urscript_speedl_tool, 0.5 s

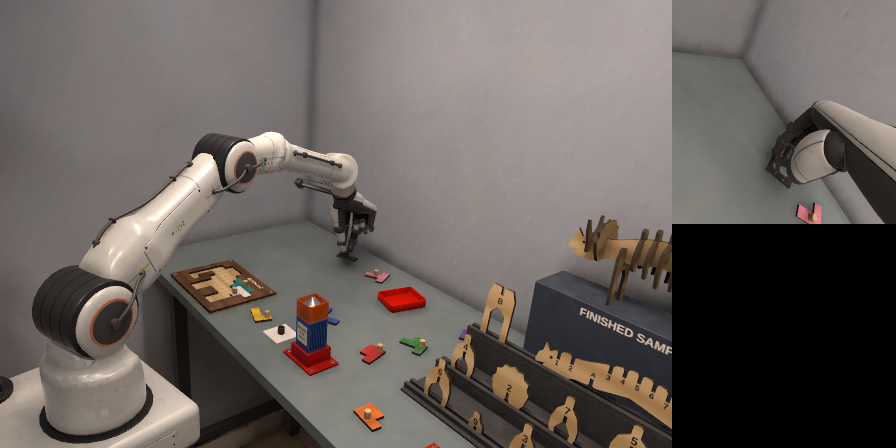R 55 614 1493, 0 100 1, 40 -1 92, 1, tips 21 55 177, 34 78 178, 9 78 178, -14 58 88, -31 57 79. Base. Camera 665, 2 34 94, 100 -5 0

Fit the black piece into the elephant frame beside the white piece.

speedl(in_tool([0.079, -0.148, -0.010, 0.00, 0.01, -0.43]), a=5)
rq_move(255)
set_thumb([0.000, 0.000, 0.000])
set_index([0.000, 0.000, 0.000])
set_middle([0.000, 0.000, 0.000])
set_ring([0.000, 0.000, 0.000])
set_little([0.000, 0.000, 0.000])
set_base([0.000, 0.000, 0.000])
